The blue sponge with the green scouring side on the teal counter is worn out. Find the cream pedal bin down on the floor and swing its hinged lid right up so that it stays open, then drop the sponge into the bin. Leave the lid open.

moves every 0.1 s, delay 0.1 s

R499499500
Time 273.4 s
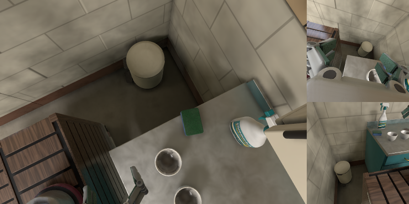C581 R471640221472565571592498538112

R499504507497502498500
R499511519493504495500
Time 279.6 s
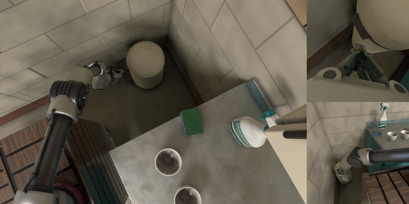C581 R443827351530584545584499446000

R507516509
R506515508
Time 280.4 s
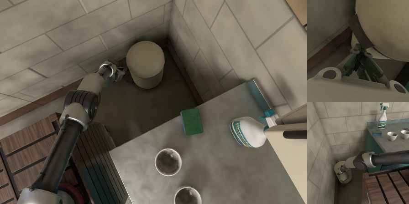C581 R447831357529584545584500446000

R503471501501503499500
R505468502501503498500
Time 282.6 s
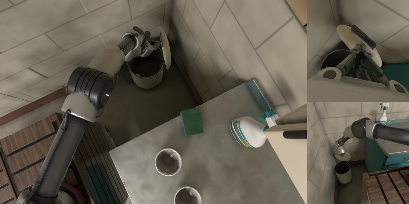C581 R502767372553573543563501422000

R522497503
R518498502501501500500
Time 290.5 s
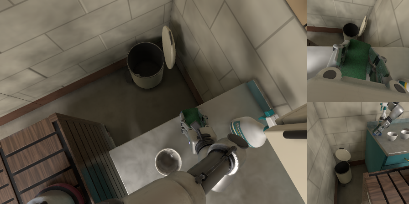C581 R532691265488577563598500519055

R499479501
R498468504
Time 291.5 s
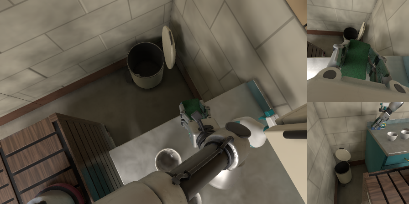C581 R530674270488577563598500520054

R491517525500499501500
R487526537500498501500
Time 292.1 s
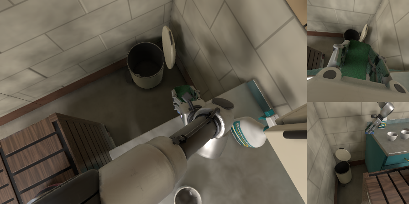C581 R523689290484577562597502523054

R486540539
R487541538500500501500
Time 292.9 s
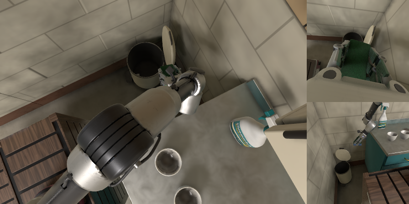C581 R512725321480576562597506524054

R487546532
R488546531501501500500
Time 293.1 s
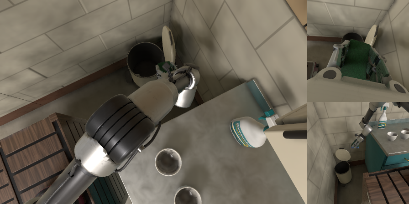C581 R509735328479576562597507524054

R487546532
R487547531
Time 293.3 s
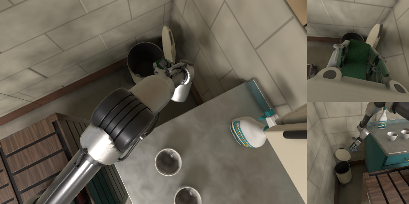C581 R506745334479575562597507524054

R487547530501501499500
R486547529
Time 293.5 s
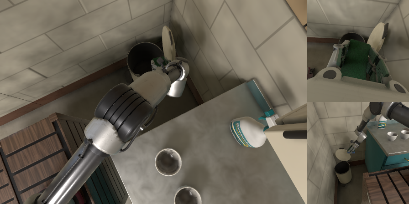C581 R503755341479575562597507524054

R486547529501502498500
R485548529501502498500
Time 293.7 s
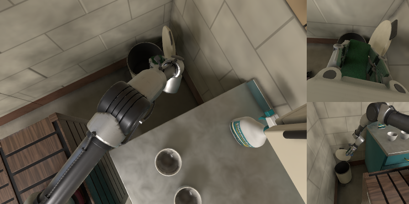C581 R500765347480575563597507523054

R484548528501502498500
R484548527502502497500
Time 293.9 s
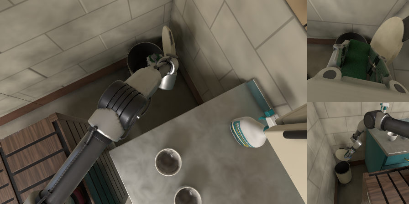C581 R497775353481575563597506522054

R483547526502503496500
R482548525502503495500
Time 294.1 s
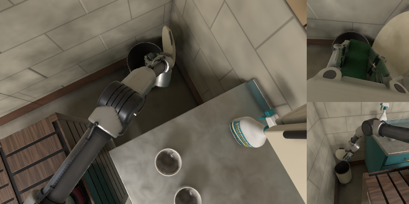C581 R494785358483575564598504521054

R481548524502503495500
R480546521503504495500
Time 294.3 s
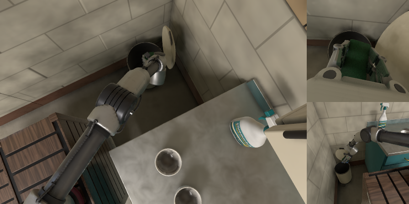C581 R489795364487575565598501519054

R481541518504504495500
R484531513504503495500
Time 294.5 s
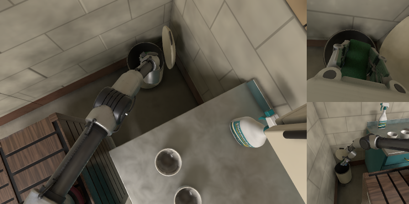C581 R485805368490574566599498517054

R489520508503502496500
R495508504
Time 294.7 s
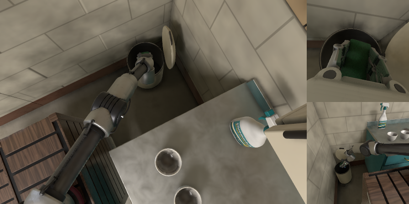C581 R482811370493573568599495515054

R499502501501501499500
hold
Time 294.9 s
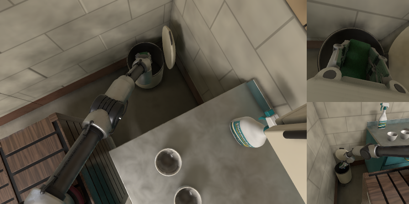C581 R481813371495573568599493515054

hold
hold
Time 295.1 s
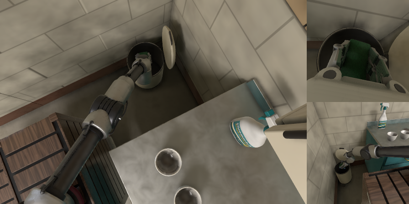C581 R481813371495573569599493514054

hold
R501497499
R501497498
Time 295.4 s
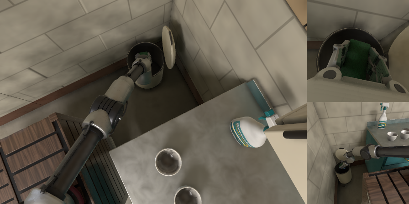C581 R481813371495573569599493514054

hold
hold
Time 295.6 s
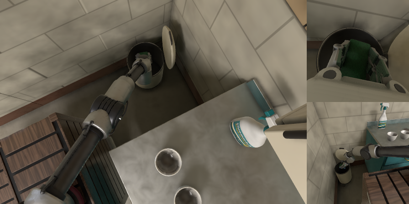C581 R481813370495572569599493514054

hold
R500498499500500500540
R500498499500500500540
R500498499500500500540
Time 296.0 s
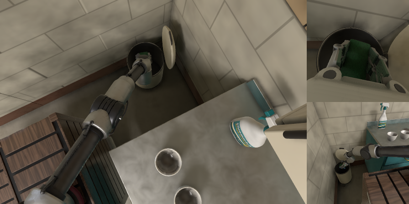C581 R481813370495573569599493514054

R499498499500500500540
R499497500500500500540
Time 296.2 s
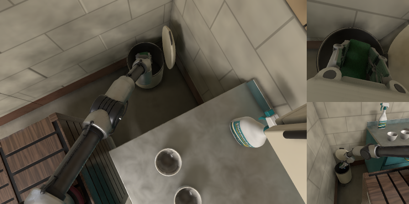C581 R482813370495573569599493514067

R500497500500500500534
hold
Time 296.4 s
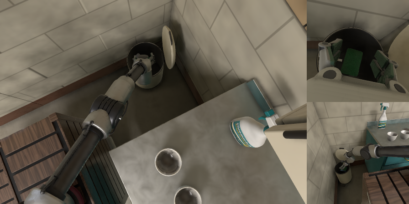C581 R481812371495573569599493514094

hold
R499498499
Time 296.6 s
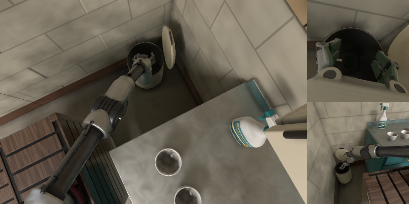C581 R482813371495573568599493514094

hold
hold
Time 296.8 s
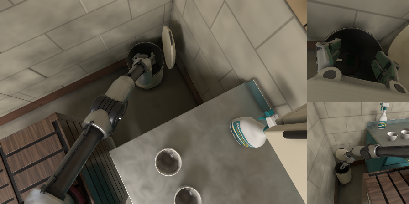C581 R481813370495573568599493514101

hold
R500492496
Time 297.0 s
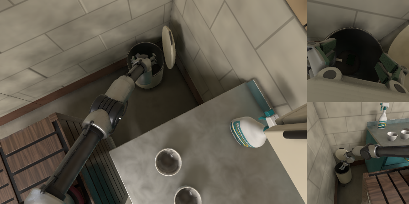C581 R481813370495573568599493514112

R501481491499499500500
R502469487498499501500
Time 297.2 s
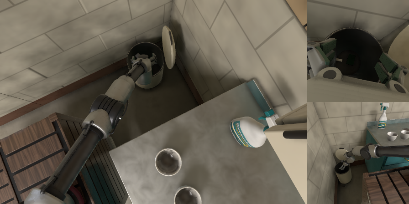C581 R481811370495573568599493514112

R501462482
R500458479
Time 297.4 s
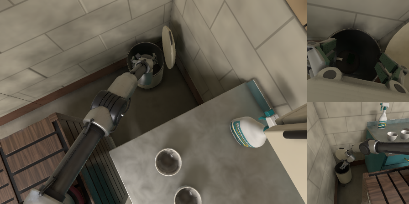C581 R482805367495574568599494515112

R500455477499499501500
R499455477499499501500
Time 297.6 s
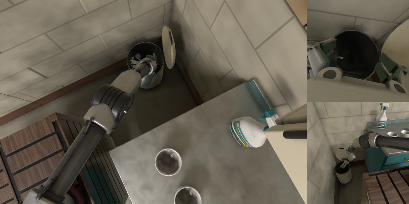C581 R482797363495574567599494514112

R499457477
R499464480500500500500
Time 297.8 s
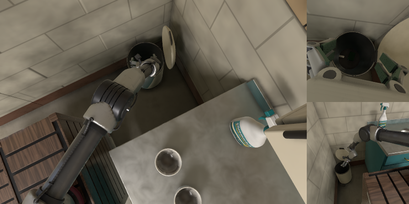C581 R482788358495574567599494515112

R499474485
R499485491
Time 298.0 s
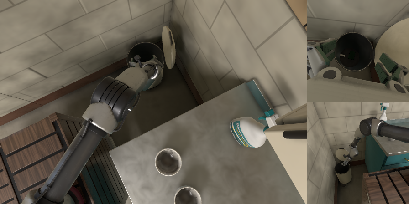C581 R483782354495574567599493514112

R499492496
hold
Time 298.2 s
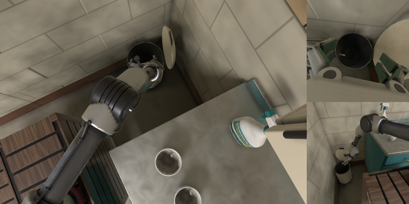C581 R483780353495574567599494514112

R499498500501500500500
hold
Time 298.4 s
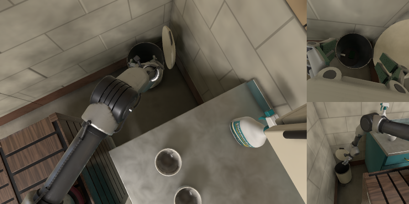C581 R482779353495574567599494514112

R500498499
hold
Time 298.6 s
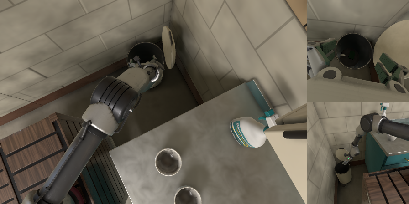C581 R482779353495573568599494514112

R500498499
hold
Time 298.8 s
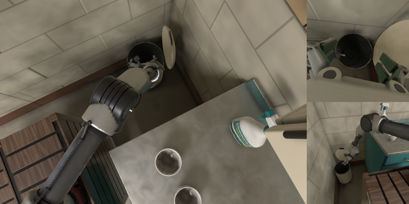C581 R483779353495573568599494514112

hold
hold
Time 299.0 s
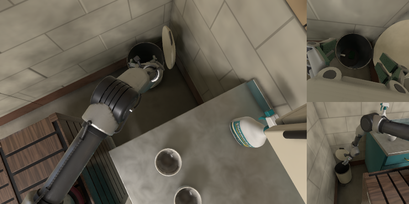C581 R483779353495573568599494514112

hold
hold
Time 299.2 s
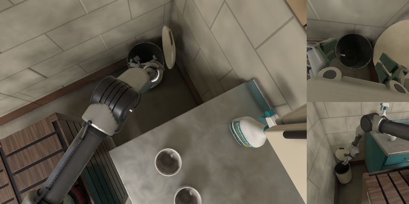C581 R483779353495573568599494514112

hold
hold
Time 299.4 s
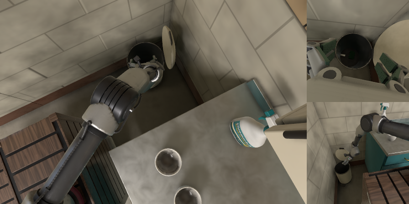C581 R483779353495573568599494514112

done
